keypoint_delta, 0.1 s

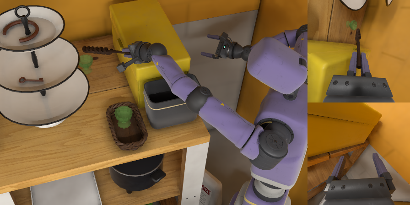R 228 1073 1355, -85 18 50, 34 -54 77, 68. L -89 949 1155, -60 51 62, -31 -86 40, 10. Camera 1200, 1 72 69, 100 -1 0

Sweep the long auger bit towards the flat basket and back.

R500500500500500500500500500 L495499495502503497495487506
